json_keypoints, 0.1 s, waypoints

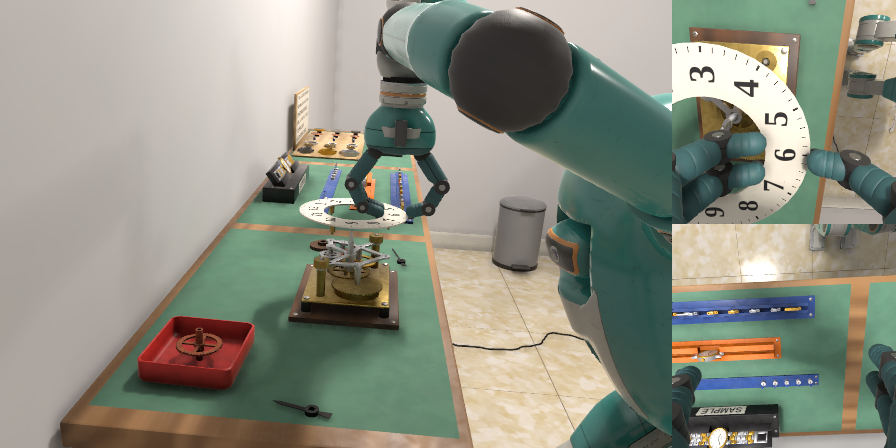R 416 -338 212, 0 0 -100, 0 100 0, 126, tips 0 -75 146, 12 74 147, -12 74 147. L 419 100 122, 0 1 -100, -100 0 0, 28, tips 0 24 130, 12 -20 131, -12 -20 130. Base. Camera 445 903 355, 6 -95 -30, -100 -8 5
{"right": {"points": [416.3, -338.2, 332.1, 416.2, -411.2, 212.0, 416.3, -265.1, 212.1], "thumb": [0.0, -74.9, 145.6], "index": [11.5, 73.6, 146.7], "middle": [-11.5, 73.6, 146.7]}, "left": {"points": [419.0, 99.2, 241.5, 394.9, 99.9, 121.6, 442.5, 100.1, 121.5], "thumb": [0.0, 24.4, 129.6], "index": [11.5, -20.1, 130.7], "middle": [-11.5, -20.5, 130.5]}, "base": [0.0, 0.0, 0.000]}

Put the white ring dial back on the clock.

{"right": {"points": [416.6, -337.6, 332.6, 416.6, -410.5, 212.5, 416.6, -264.4, 212.6]}, "left": {"points": [418.8, 94.9, 216.8, 401.9, 95.0, 96.8, 435.3, 95.1, 96.8], "thumb": [0.0, 19.9, 127.4], "index": [11.5, -15.3, 128.6], "middle": [-11.5, -16.4, 128.6]}, "base": [0.6, 0.7, 0.000]}
